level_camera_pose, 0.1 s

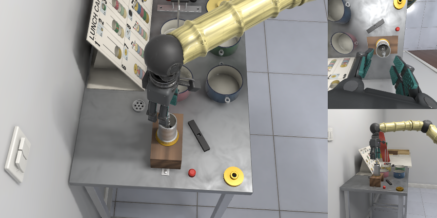R 6 922 494, -1 100 -1, -38 -1 -93, 55. Base. Camera 1157, 1 88 47, 100 -1 0
R502730373499600499462499407055 B500500500

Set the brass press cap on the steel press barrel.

R503726373499600499464499407082
